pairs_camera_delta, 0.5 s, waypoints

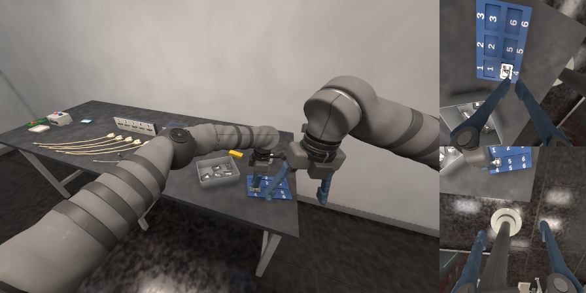R 200 132 420, 0 80 60, 100 4 -5, 124. L 161 166 714, 0 80 60, -10 60 -79, 12. Camera 1441, 0 -80 -60

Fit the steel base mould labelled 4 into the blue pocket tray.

R: position x=+0 y=+0 z=+0 | L: position x=-15 y=-33 z=-49 rotation rx=-0.3 ry=-0.2 rz=-0.3 grip=+76
